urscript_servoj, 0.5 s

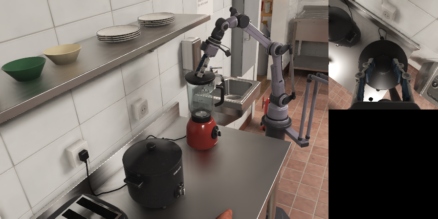R joints -15 13 52 -13 66 28, 488 79 1310, 44 -9 -89, -19 -98 1, 50. Camera 887 1356 1820, -14 -87 -47, -97 21 -9
servoj([-0.2583, 0.2289, 0.9037, -0.2235, 1.1584, 0.4933])
rq_move(135)

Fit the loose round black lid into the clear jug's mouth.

servoj([-0.2482, 0.2089, 0.9489, -0.2006, 1.1636, 0.4809])
rq_move(159)
